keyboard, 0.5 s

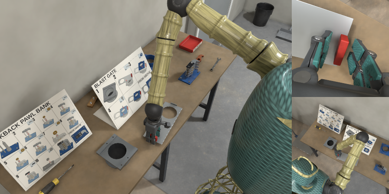R 42 1138 760, 1 100 1, -47 1 -88, 44. Base. Camera 2028, 0 74 68, 100 0 0

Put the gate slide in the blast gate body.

> f2 x40
